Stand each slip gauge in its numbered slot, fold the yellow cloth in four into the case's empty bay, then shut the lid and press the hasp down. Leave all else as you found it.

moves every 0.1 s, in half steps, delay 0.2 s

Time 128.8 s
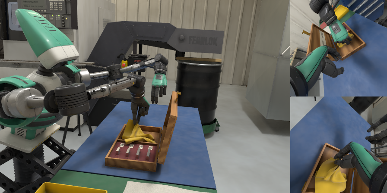C516 R492608512494598480526521594000t514539626i524550626m507551627r490543556l478542551e445559429 L515587541500600500512500599031t515476624i523431625m506430625r490460566l479461560e454567606

R497522520502494499500
R498512511
hold
hold
hold
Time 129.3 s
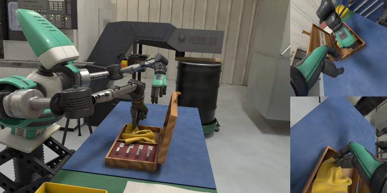C516 R492614516496598480522520595000t514539626i524550626m507551627r490543556l478542551e446562432 L515587541500600500512500599031t515476624i523431625m506430625r490460566l479461560e454567606

R499476496504498499500
R499450492508496499500
R497430486510496498500e489480481
R496418484512498498500e486476478
R498412482512496498500e483476476
R497412480510496498500 L498496501
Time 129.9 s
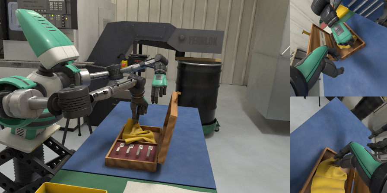C516 R492603514497599486519514597000t514539626i524550626m507551627r490543556l478542551e444558428 L515587541500600500512500599031t515476624i523431625m506430625r490460566l479461560e454567606

R497414475508496499500 L499484496
R497414475506496500500 L499466492
R497414474506498500500e489476493 L498452490
R495414474504498501500e488470496 L498444488
R495414474504496501500e488468502 L498446488
